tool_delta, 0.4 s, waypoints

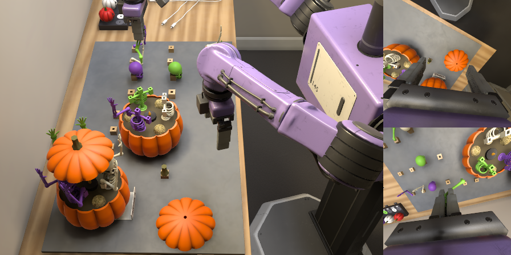R -170 813 1058, 1 100 0, -14 0 -99, 7. L 47 808 683, 0 100 0, 25 0 -97, 94. Base. Camera 1100, -1 76 65, 100 2 0

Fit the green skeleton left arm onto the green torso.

R466615503501499431499 L500500500500500500500 B500500500
